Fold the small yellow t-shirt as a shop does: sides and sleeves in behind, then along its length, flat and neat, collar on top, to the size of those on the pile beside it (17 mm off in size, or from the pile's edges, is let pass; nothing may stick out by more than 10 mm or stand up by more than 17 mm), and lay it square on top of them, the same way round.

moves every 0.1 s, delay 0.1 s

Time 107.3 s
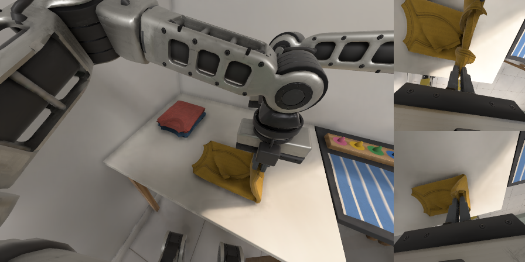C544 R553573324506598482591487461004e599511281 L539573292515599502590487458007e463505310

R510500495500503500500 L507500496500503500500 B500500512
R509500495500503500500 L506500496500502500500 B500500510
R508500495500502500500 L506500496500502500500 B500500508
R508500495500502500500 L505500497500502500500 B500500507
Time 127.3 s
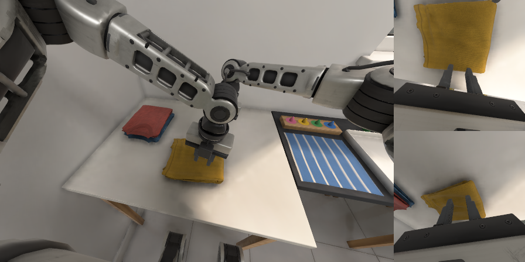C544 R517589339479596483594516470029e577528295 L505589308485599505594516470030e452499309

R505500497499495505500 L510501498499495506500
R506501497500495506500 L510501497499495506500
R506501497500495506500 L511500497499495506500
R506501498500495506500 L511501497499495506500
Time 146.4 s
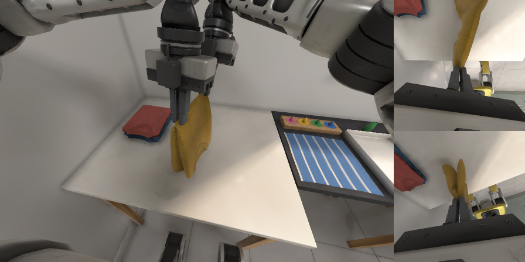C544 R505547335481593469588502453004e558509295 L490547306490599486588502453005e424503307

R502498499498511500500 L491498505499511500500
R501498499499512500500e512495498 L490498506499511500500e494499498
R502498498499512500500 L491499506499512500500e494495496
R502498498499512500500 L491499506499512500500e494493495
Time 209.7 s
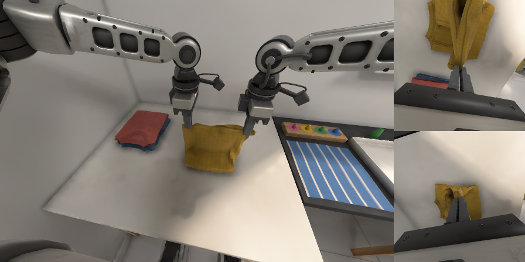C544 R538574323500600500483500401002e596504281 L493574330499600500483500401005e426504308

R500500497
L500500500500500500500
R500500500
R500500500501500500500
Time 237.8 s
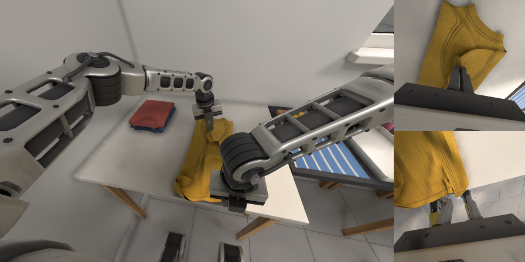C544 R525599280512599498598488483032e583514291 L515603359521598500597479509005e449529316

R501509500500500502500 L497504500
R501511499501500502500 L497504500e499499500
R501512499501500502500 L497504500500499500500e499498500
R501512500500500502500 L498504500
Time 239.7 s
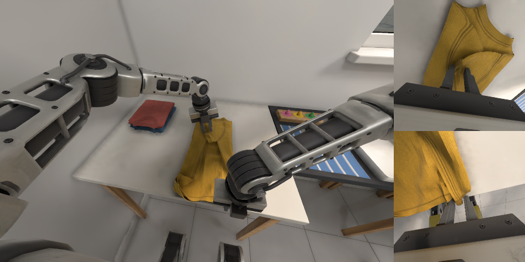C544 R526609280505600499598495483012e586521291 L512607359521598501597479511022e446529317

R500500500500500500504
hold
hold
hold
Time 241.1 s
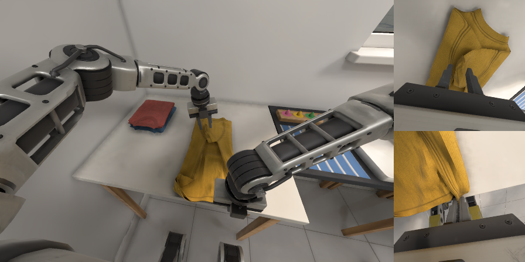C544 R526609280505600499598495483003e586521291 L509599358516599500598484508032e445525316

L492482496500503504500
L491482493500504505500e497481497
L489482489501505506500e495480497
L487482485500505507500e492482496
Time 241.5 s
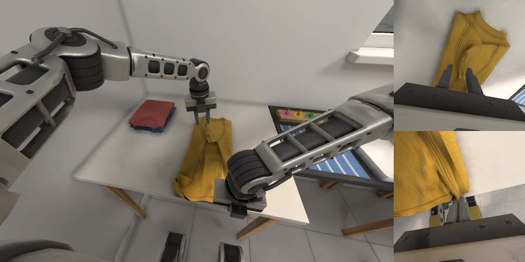C544 R526609280505600499598495483003e586521291 L505591355509600500600491502032e443517315

L486485483500505507500e490483495
L485489481500505506500
L486494480500505504500
L486498480500504502500
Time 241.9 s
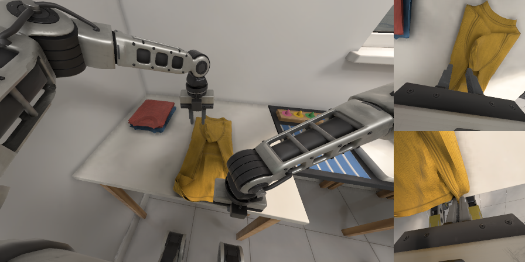C544 R526609280505600499598495483003e586521291 L499586347501600500600499494032e438511313

L485500479500504501500
L485500477499504500500
L485500476499503500500
L486500475500503500500e482492493
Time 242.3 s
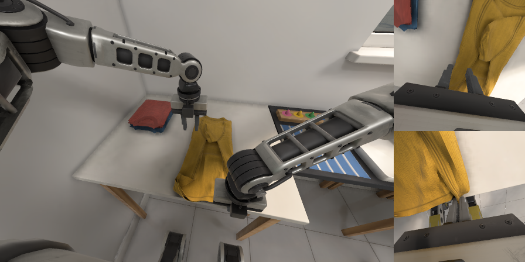C544 R526609280505600499598495483003e586521291 L493586338500600500599500489032e429509311

L487500474500504500500e484492493
L489500474500504500500e485493493
L491500475499503500500
L493501476499502500500
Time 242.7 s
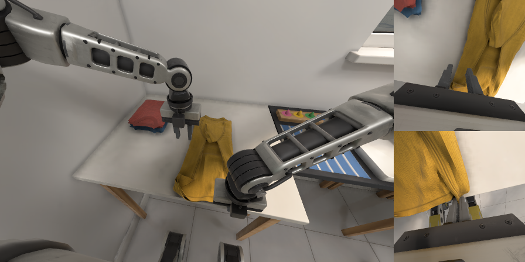C544 R526609280505600499598495483003e586521291 L488586327501600500599499484032e423506308

L495502477
L496504478
L497507478
L497509479
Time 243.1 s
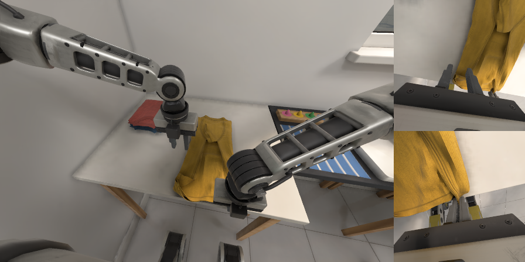C544 R526609280505600499598495483003e586521291 L486588317501600500599499483032e420505307

L497509480
L497509482e502498500
L498510483e503497500
L499509485e503500501
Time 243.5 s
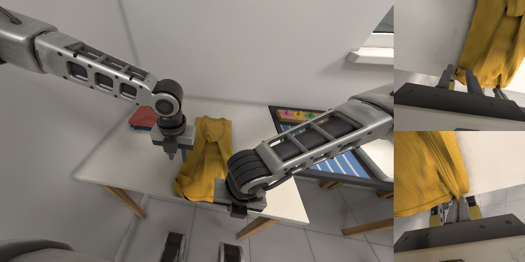C544 R526609280505600499598495483003e586521291 L485592309500600500599500483032e420505307

L499508486e503503502
L499507488e503503502
L500505493e502501501
Le501501500
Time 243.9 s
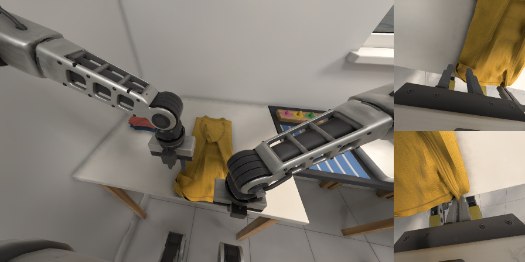C544 R526609280505600499598495483003e586521291 L485595304500600500599500483032e421506308

hold
hold
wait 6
L500503500
L501506499500500501500
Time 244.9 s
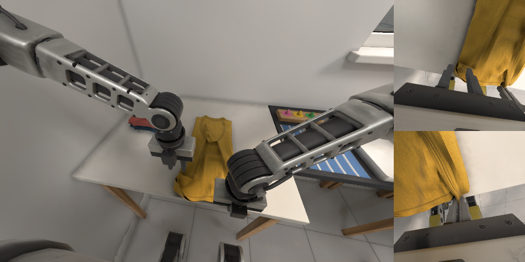C544 R526609280505600499598495483003e586521291 L485595304501600500599499483032e421506308

L501509499
L501510499
L501511499
L502512499
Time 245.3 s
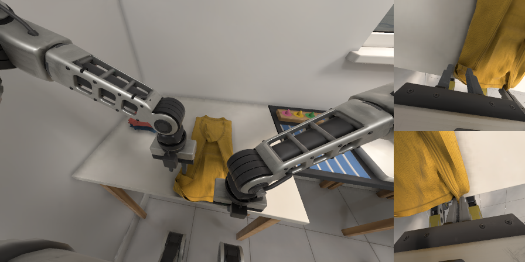C544 R526609280505600499598495483003e586521291 L485598304500600500599500483032e423508309

L502512499501500501500
L501512499
L501511499
L501510499
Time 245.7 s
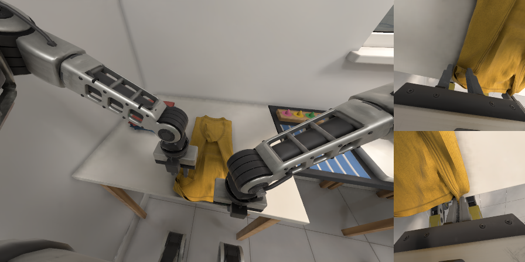C544 R526609280505600499598495483003e586521291 L486604304499600501599502483032e426511311

L501509499
L501507500
L501504500
hold
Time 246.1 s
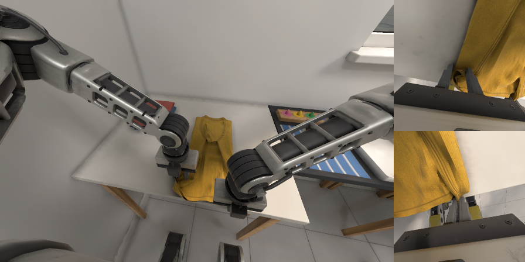C544 R526609280505600499598495483003e586521291 L486607303499600501599501483032e427513312

hold
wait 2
L500500500500500501483
hold
hold
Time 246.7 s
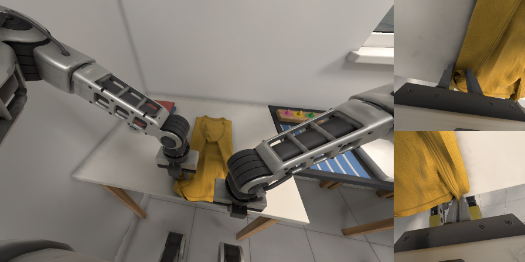C544 R526609280505600499598495483003e586521291 L486607303498600501599502483015e428513312

hold
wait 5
L500501500500500500492
L500501500500500500492
hold
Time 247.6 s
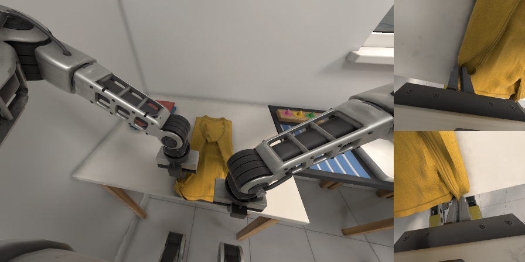C544 R526609280505600499598495483003e586521291 L486607303498600501599502483004e428513312

L500500500500500500495
hold
hold
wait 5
L499498500500499500500
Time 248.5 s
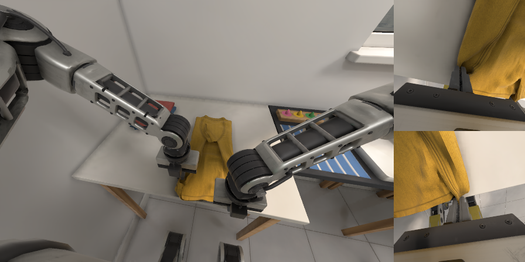C544 R526609280505600499598495483003e586521291 L486607303498600501599502483003e428513312

L499495499500498500500
L499492498500497500500
L499490497500496500500
L499490497500496500500
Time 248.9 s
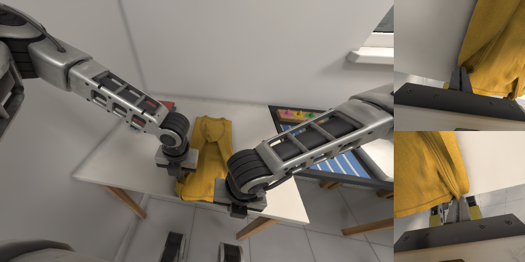C544 R526609280505600499598495483003e586521291 L486604302498600501599502487003e426511311

L498490497500496500500
L498491498500497500500
L499493499500497500500
L500496499
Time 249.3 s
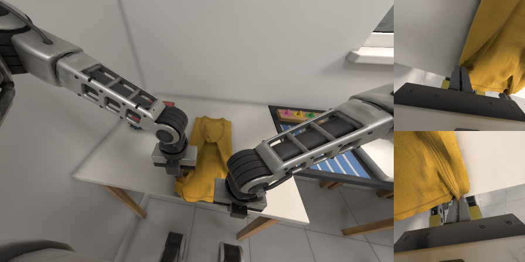C544 R526609280505600499598495483003e586521291 L485600301498600501600502492003e425509310

hold
hold
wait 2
R501497500 L498499499500499500500
R502493500 L497498497499498500500e499495498
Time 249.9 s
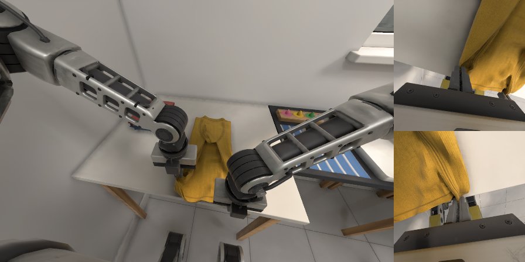C544 R526608280505600499598495483003e587521291 L485600301498600500600502493003e424509310

R503491500500500501500 L496497495499497501500e500494498
R504490500 L495496494499497501500
R505490500500500502500 L494497494499497501500
R506489500 L494497495499496501500
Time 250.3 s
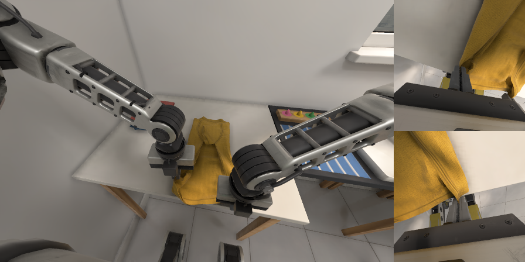C544 R528604280503600499598497483003e590518289 L483598299497600499600503497003e423507309

R507490499501500501500 L494498494499495502500
R507491499501500501500 L494498494499495502500
R508494499500500502500e512493491 L493499493499496502500
R509496499500500502500 L492499493499496502500
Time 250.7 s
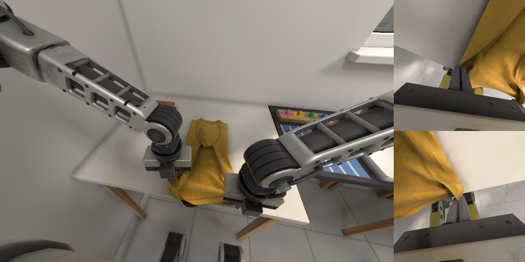C544 R531601279501600500599499483003e595515285 L480598296494600497600506504003e422506308

R510498499500500503500 L492500494499496502500
R510500500501500504500 L493500494498496503500
R510501499501500505500 L493501494498496503500
R511501499501500505500 L493502494499496503500
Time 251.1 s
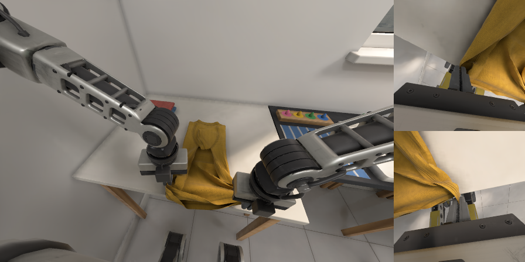C544 R535600279495600501598505483003e603516279 L477598294491599494599510510003e421506308

R511501499501500504500 L493503495499497503500
R511501498501500504500 L494504495499497504500
R510502498500500504500 L494505496499497504500
R510502498500501503500 L494504496499498503500
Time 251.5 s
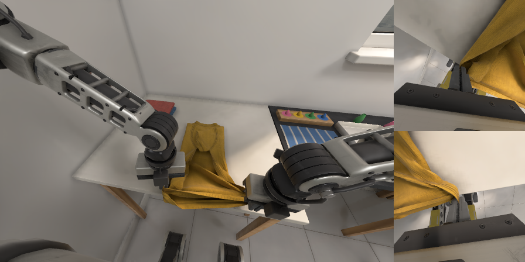C544 R539601278489599502598512483003e612518271 L475600291487599493598514514003e422507309

R510502499501501502500 L494504497499498502500
R508502499501500502500 L494504497499498502500
R506502499500500501500 L496502499499499502500
hold
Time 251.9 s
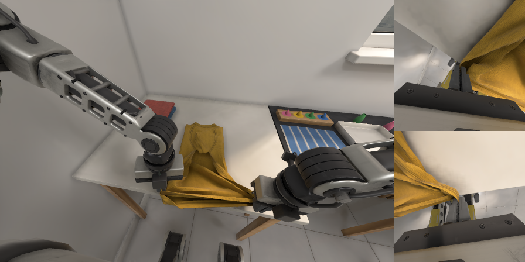C544 R542602278485599503597515484003e616519266 L473601290485598491597516516003e422508309

L498500500
hold
hold
hold
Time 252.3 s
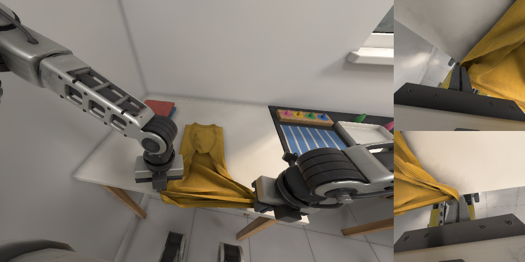C544 R542602278485599503597516484003e616519266 L473601290485598491597516516003e422508309

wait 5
R499502502 L499500500500501501500
R497504503
R496506504 L499500500500502501500
R494506504 L500500500
R493506504 L501500500500502500500
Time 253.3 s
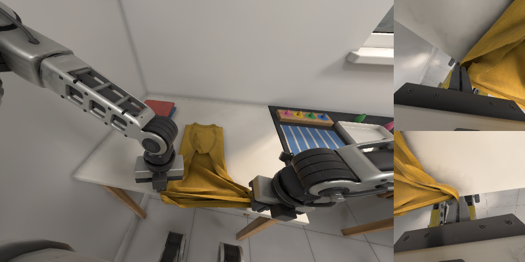C544 R540604279485599503597515484003e614520269 L473601290484598491598517515003e423508309

R493506505 L501500500499503500500
R494506504
R495505503
L500500500500501500500
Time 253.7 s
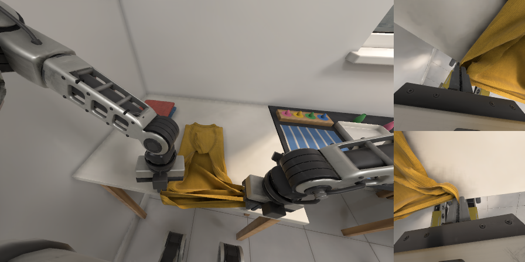C544 R538606280486599503597515483003e611522273 L474601290484598490598517512003e423508309

R499501501
hold
hold
R500500500500500500525
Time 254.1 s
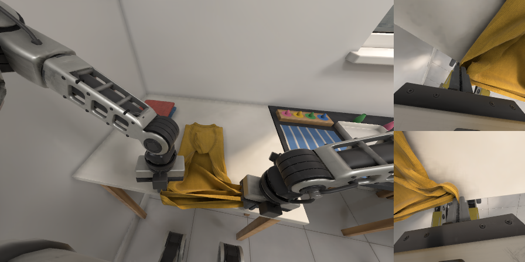C544 R537607281486599503597515483003e611522274 L474601290484598491598517511003e423508309

hold
hold
hold
hold
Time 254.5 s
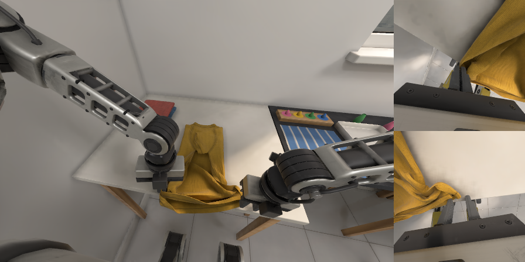C544 R537607281486599503597515483028e611522274 L474601290484598490598517511003e423508309

hold
R501499500
R502492500
R504485499500500499500
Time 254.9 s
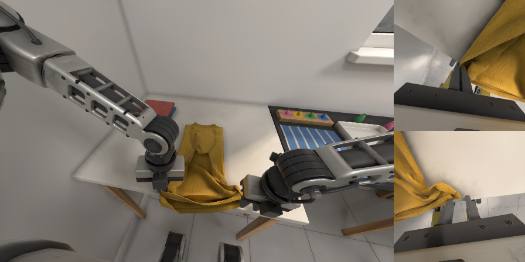C544 R538605281486599503597515483028e611521273 L474601290484598491598517511003e423508309

R504480499500500498500e501483494
R503479500499500498500
R501481502500500498500
R499484505501500497500
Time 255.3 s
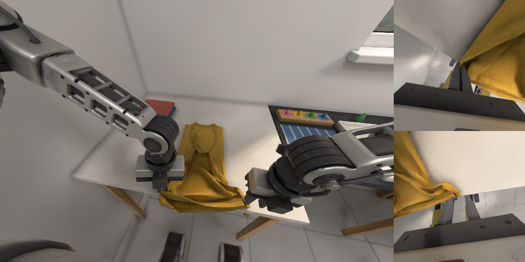C544 R539596281488599503598512483028e612514270 L474601290484598491598517511003e423508309

R496486510501500497500
R493487516501500498500 L500500500
R491489521501500498500
R489490526501500497500
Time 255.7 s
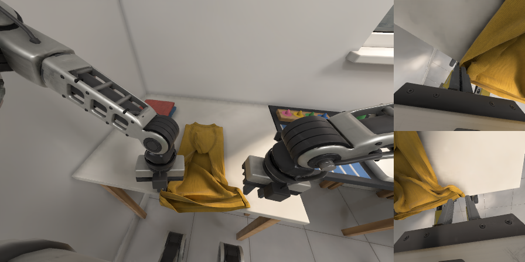C544 R536591287492600504598509483028e607510274 L474601290484598491598517511003e423508309

R487493528
R485495529501500498500
R486497527e480496515
R488498523501500499500
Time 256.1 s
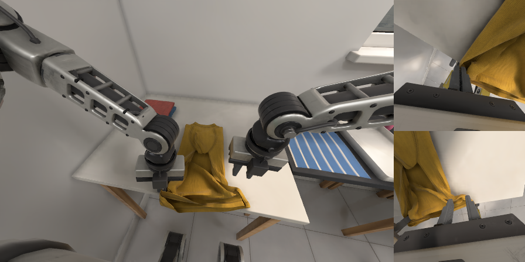C544 R530588299495600505598506483028e599509281 L474601290484598491598517511003e423508309

R493500514
hold
hold
hold
R495500507501500499540
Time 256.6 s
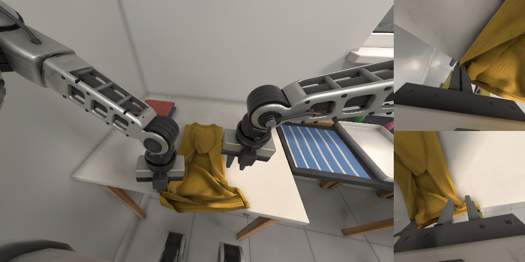C544 R528588303496600506598505483028e596509282 L474601290484598491598517511003e423508309

R490500513501500499540
R486500518500500499540
R485500520500499498540
R483501523501499498540
